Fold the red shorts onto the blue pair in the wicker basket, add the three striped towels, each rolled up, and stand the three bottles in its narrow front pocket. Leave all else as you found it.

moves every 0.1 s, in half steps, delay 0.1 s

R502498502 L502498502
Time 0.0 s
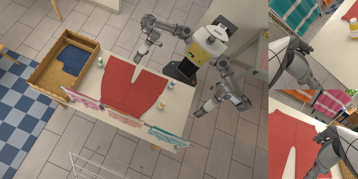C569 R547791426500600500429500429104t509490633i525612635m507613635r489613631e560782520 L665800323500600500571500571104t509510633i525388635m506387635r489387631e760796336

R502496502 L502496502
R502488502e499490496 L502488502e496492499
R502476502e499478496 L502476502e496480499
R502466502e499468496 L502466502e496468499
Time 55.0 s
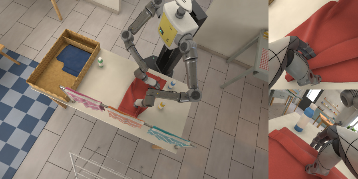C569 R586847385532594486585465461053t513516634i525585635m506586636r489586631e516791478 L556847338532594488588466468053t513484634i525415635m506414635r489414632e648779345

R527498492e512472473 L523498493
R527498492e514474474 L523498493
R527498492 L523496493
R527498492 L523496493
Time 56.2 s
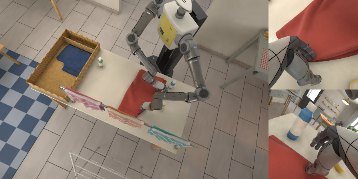C569 R604847378531594486586466461053t513516634i525585635m506586636r489586631e527786466 L571847332532594488588466468053t513484634i525415635m506414635r489414632e660770346

R527498492e525496483 L523498493
R523498493 L519496495
R515498496 L512496498
R508496501 L506498501
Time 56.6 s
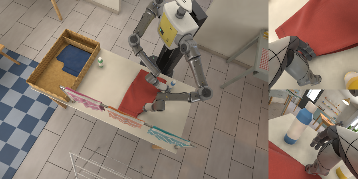C569 R609847375531594486586466461053t513516634i525585635m506586636r489586631e531785464 L576847330532594488588466468053t513484634i525415635m506414635r489414632e663768347

hold
L502498502
L502498502500502500500
hold
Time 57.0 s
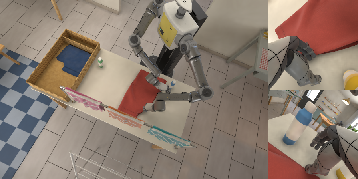C569 R610847375531594486586466461053t513516634i525585635m506586636r489586631e531785464 L576847330532594488588466467053t513484634i525415635m506414635r489414632e663768347

hold
R495478505500502502500 L495478505500498502500
R486458510501504504500t500499500i500501500r500501500 L489458508501496504500t500501500i500499500m500499500r500499500
R473442516503506505500t499496500i500505500m500504500r500504500 L482442510503494508500t499505500i500495500m500496500r500495500
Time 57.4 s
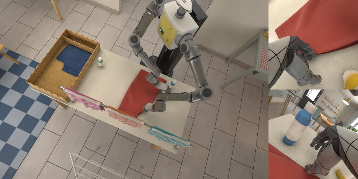C569 R609844375530594486586467460053t513516634i525585635m506586636r489586631e528780464 L575844330531594489589467467053t513484634i525415635m506414635r489414632e663766346

R461434521503510507500t499492500i500508500m500507500r500508500e455422506 L480434511502490512500t499508500i500492500m500492500r500492500
R450440521505518509500m500507500 L484436514502484512500
R442450522507526509500 L488444514503476510500
R434458523507530507500 L490450515501474510500
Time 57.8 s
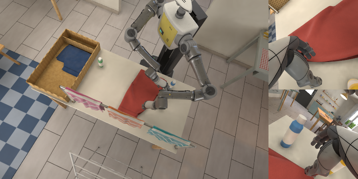C569 R599832379523596486582474450068t512509634i525593635m506593636r489594631e518758466 L571831332524597493594475476068t512491634i525407635m506407635r489406632e666758347

R426462526507532507500e459424533 L492454517501474510500
R422466525507532507500e449478547 L495458521501474510500
R420470523507532505500 L497462522501474510500e517456508
R422476521507532505500 L499468520501474510500
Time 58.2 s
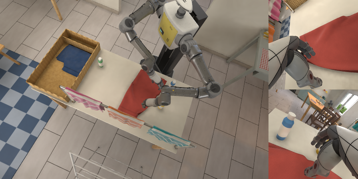C569 R581824384514598487569481430069t512508634i525593635m506594636r489594631e507748476 L569822336518598498598482496069t512492634i525407635m506406635r489406632e670748349

R427480518507532507500 L503476519501474510500
R434482513507532507500 L506484517501472510500
R440486510505532505500 L508488515501472508500
R442488508506532503500 L508492515499472506500
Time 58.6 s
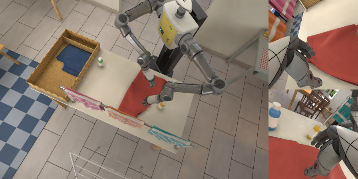C569 R565819387507599490550488414069t512508634i525593635m506594636r489594631e499751485 L569817340510599501598489517069t512492634i525407635m506406635r489406632e673739351

R442488508506532501500 L508494515497472504500
R443488506506532501500 L508492515497470504500
R445488502504532503500 L508492517497470504500e503490505
R447490501504532503500 L510494518497472504500e506496503
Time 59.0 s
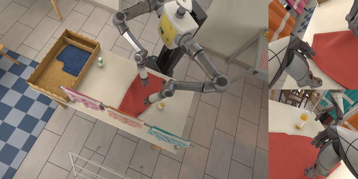C569 R552817388504600493527492404069t512508634i525593635m506594636r489594631e496752490 L570816343507600502592493538069t512492634i525407635m506406635r489406632e675735353

R449490501506532501500 L512494516497472504500
R452490499506534501500 L512494516497470506500
R454494497506534503500e503492496 L512496516499470506500
R454494493506532503500 L514496516499472504500
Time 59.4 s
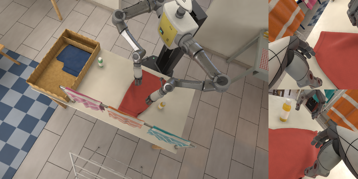C569 R540816387502600496502496400069t512508634i525593635m506594636r489594631e495751491 L571815346503600501581497558069t512492634i525407635m506406635r489406632e676736353

R459494492504530503500 L512496514498472502500
R469496493504526503500 L510498514498478502500
R478498497502518502500 L509496509498484502500
R490498499500510502500 L507498507
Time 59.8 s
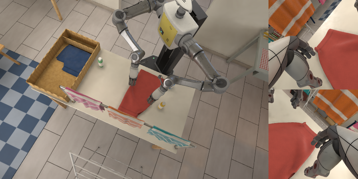C569 R532815385500600499481500402069t512508634i525593635m506594636r489594631e496751490 L573815348500600500569500572069t512492634i525407635m506406635r489406632e677742352

hold
R502498502500500500500
L502496502500500500500
hold
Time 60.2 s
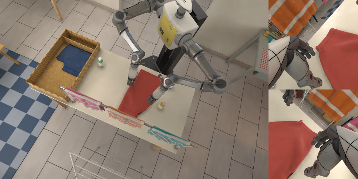C569 R531815385500600500478500402069t512508634i525593635m506594636r489594631e496751490 L573815348500600500567500574069t512492634i525407635m506406635r489406632e677743352

R501496504 L502498502
hold
R497498506 L499498504 B500500502
R495498507 L495498505500502500500 B500499504
R495498507500502500500 L491496505 B500499505
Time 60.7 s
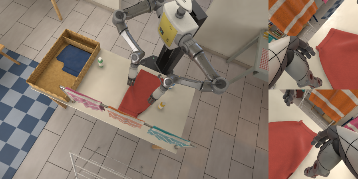C569 R531815385500600500478500402069t512508634i525593635m506594636r489594631e496751490 L574815348500600500567500574069t512492634i525407635m506406635r489406632e677744352

R495498509 L491496505500502500500 B500499505
R492498511500504500500 L489498505500504500500 B501499507
R488498512 L487498508 B501499509
R486498512500504500500 L483498508500504500500 B500499510
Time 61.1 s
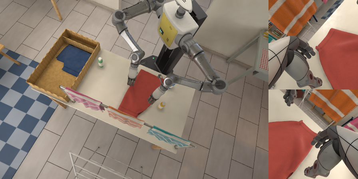C569 R531815385500600500478500402069t512508634i525593635m506594636r489594631e494751489 L573815348500600500567500574069t512492634i525407635m506406635r489406632e678749352

R486498514500504500500 L481498507 B500499510
R486498516500506500500 L479496509500504500500 B501498512
R483500518500506500500 L476496511498506500500 B501498513
R479500519500506500500 L474498510498506500500 B501498514
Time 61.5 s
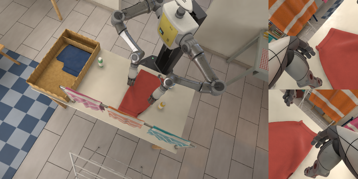C569 R531815385500600500478500402069t512508634i525593635m506594636r489594631e492752488 L574815348501600500567499574069t512492634i525407635m506406635r489406632e679756352

R479498521500506500500e490494515 L472498510500506502500 B501498515
R481496521500506500500 L470498510500506502500 B501497517
R479496521500506500500 L468498512500508500500 B500497518
R477500523500508500500 L466498513500508500500 B500498518
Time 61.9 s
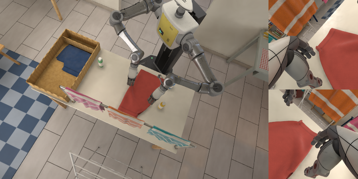C569 R531815385500600500478500402069t512508634i525593635m506594636r489594631e490751486 L573815348500600500567500574069t512492634i525407635m506406635r489406632e679763354

R474498525500508500500 L466498513500508500500 B501498519
R474498525500508500500 L464498513500508500500 B501497520
R472500526500508500500 L462498515500508502500 B501497520
R472498528500508500500 L461498517500508500500 B501497521
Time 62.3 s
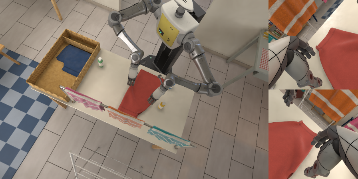C569 R531815385501600499478499403069t512508634i525593635m506594636r489594631e486752485 L573815348501600500568500574069t512492634i525407635m506406635r489406632e680770355

R472496528502508502500 L460496514500508500500 B501497522
R470498528502508500500e485494522 L460498514500508500500 B501496523
R470500528500510500500e486492524 L460498514500510502500 B502496523
R470498528500510500500e484498524 L455498516498510502500 B502497523
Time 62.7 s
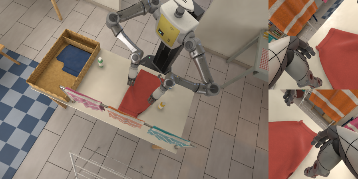C569 R531815385500600500478500402069t512508634i525593635m506594636r489594631e483751482 L574815348501600500567499574069t512492634i525407635m506406635r489406632e679776358

R468498528500510500500e484500526 L456496514498510500500 B501497523
R467498530500510500500 L455498516500510500500 B501497524
R469498532500508500500 L455496518500510502500 B501496524
R467498530500510500500 L455498516500510500500 B501496525
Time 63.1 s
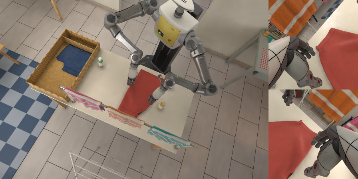C569 R531815385500600499478499403069t512508634i525593635m506594636r489594631e479751479 L573815348500600500568500574069t512492634i525407635m506406635r489406632e679780360

R467500530502510500500 L455498516500510500500 B501497525
R467498530502510500500 L455498516500508500500 B501497524
R469498530500510500500 L455498516500508502500 B501496524
R467498532500510500500 L453496518500510502500 B502496524
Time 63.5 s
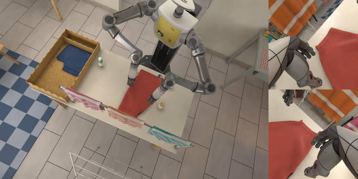C569 R531815385500600500478500403069t512508634i525593635m506594636r489594631e475751476 L574815348501600500567499574069t512492634i525407635m506406635r489406632e678783363

R465498531500508500500 L453496518500510500500 B502497524
R468500528500508500500e484494528 L455498516500510500500 B501497524
R470500526500510500500 L460498514500510500500 B501496524
R472498528500510502500 L460496514498508502500 B501496523
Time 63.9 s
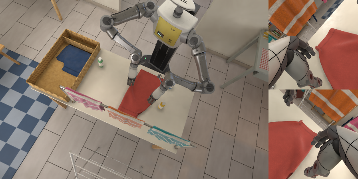C569 R531815385500600499478499402069t512508634i525593635m506594636r489594631e472750472 L574815348501600500567499574069t512492634i525407635m506406635r489406632e678785366

R470498528500508500500 L457498516498508502500 B501497522
R470498528502508500500 L460500514500510500500 B501497522
R472498526502508500500 L462498513500508500500e463498491 B501497521
R474498525500508500500 L462498513500508500500 B501497520
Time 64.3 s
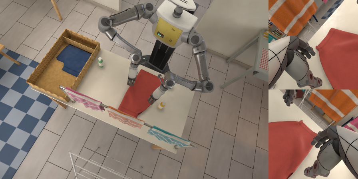C569 R531815385500600500478500402069t512508634i525593635m506594636r489594631e469750469 L574815348501600500567500574069t512492634i525407635m506406635r489406632e677786368

R474498525500508500500 L464498513500508500500 B501497520
R474500525500508500500 L464498513500508502500 B501497519
R475500523500508500500 L466496511500508502500 B501498518
R477498521500506500500e489492521 L468498512500506500500 B501498517
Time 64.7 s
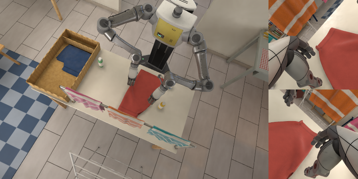C569 R531815385500600499478499402069t512508634i525593635m506594636r489594631e467750467 L573815348500600500568500574069t512492634i525407635m506406635r489406632e677787371

R481498520500506502500 L472498510500506500500 B501498516
R481498518500506500500 L472498510500506502500 B501498516
R481498518502506500500 L474498510500506500500 B501498514
R484498516502506500500 L477498509500506500500 B500498513
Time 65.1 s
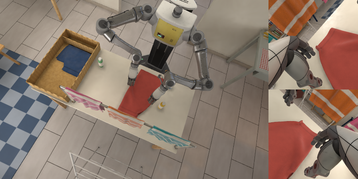C569 R531815385500600499478499402069t512508634i525593635m506594636r489594631e466749464 L574815348500600500567500574069t512492634i525407635m506406635r489406632e677787373

R486498514500504500500 L479498509 B500498512
R486498514500504500500 L483498508498504500500 B501498511
R486498512500504500500 L483498508498504500500 B501499509
R490500511500504500500 L485498506500504500500 B500499508
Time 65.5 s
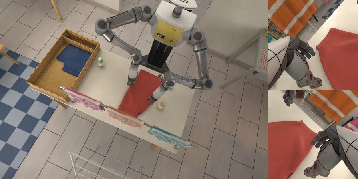C569 R531815385500600500478500402069t512508634i525593635m506594636r489594631e465749462 L574815348501600500567500574069t512492634i525407635m506406635r489406632e677788374

R493498509 L489498505 B500499507
R495498509 L491498505500502502500 B500499506
R495498507500502500500 L493498505 B500499504
L495498503 B500499503
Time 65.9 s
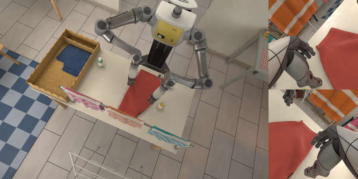C569 R531815385500600500479500402069t512508634i525593635m506594636r489594631e464749462 L574815348500600500567500574069t512492634i525407635m506406635r489406632e677788375

R499498504
R500500502 L500498502
hold
R502498502
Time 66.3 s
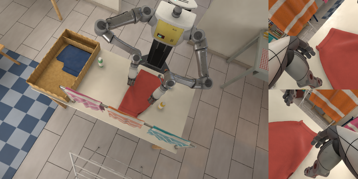C569 R531815385500600500478500402069t512508634i525593635m506594636r489594631e464749462 L574815348500600500567500574069t512492634i525407635m506406635r489406632e677788376

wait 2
R503512496500502500500 L505512509500494500500
R504528488498506500500 L508528517500488500500
R505544482498508502500 L511544524498484502500
R505554480498510502500 L514556526498478502500
